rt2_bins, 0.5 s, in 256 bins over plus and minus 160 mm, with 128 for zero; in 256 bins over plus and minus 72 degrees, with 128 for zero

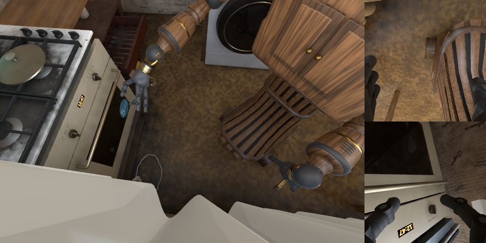R 547 -420 647, 87 18 -46, -13 98 15, 56, tips 0 -45 145, 23 103 129, 0 29 147, -23 103 129. L 182 237 522, -23 0 -97, 0 -100 0, 126, tips 0 76 145, 23 -74 147, 0 -74 147, -23 -74 147. Camera 539 65 1333, -17 -33 -93, -81 59 -6

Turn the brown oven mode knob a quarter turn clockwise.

0 175 149 131 125 97 108 186 128 137 128 128 128 128 128 124 128 128 128 128 120 128 126 128 129 128 0 128 128 128 128 128 128 128 128 128 128 128 128
